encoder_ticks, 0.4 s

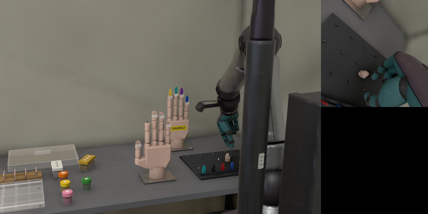R joints 5 15 -13 106 -15 33 4, 493 -168 87, -25 -19 -95, 94 -28 -19, 16, tips 15 25 124, 15 69 126, 6 43 74, -10 40 66, -21 39 60. Torso joints 538. Camera -708 657 616, 88 -40 -27, -42 -91 1
2106,2223,1895,3259,1881,2419,2093,16,15,25,124,15,69,126,6,43,74,-10,40,66,-21,39,60,538

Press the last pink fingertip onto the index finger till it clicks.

2458,2244,2161,3228,2312,2445,1309,16,15,24,124,15,69,126,6,43,73,-10,41,66,-21,39,60,538
